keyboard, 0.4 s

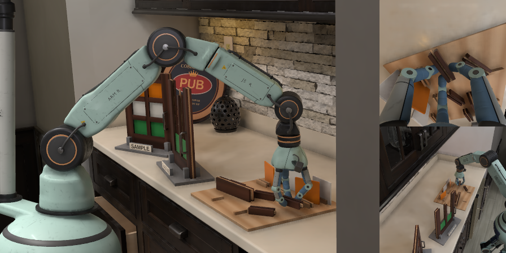R 237 571 1607, 0 100 0, -92 -1 40, 19, tips 0 -16 145, 20 11 147, -12 6 144. Base. Camera 615, -1 22 98, 100 5 0

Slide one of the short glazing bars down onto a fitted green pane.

> r8 x16 index -1 2 0 middle 0 -4 -2
